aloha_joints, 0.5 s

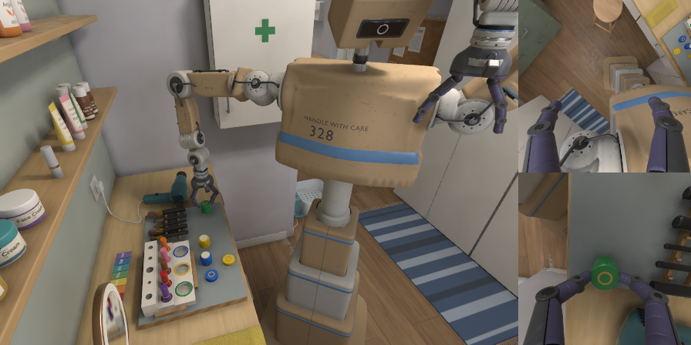R joints 32 93 -112 108 -11 -15 136, 51 -530 850, -1 0 -100, 71 -70 0, 35, tips 0 -26 145, 0 26 146. L joints -2 147 71 125 -74 77 -90, 169 227 1387, 0 0 -100, 0 -100 0, 126, tips 0 75 146, 0 -74 147. Torso joints 652. Base. Camera 844 52 1620, -78 -32 -54, -38 93 -1
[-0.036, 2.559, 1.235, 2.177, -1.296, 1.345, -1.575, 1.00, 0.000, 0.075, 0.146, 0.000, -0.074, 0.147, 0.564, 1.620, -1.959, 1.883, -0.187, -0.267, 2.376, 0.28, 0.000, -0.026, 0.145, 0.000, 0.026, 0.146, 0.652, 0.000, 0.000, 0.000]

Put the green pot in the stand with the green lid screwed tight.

[-0.036, 2.560, 1.235, 2.176, -1.297, 1.346, -1.577, 1.00, 0.000, 0.075, 0.146, 0.000, -0.074, 0.147, 0.548, 1.609, -1.950, 1.872, -0.177, -0.263, 2.877, 0.16, 0.000, 0.005, 0.131, 0.000, -0.018, 0.123, 0.652, 0.000, 0.000, 0.000]
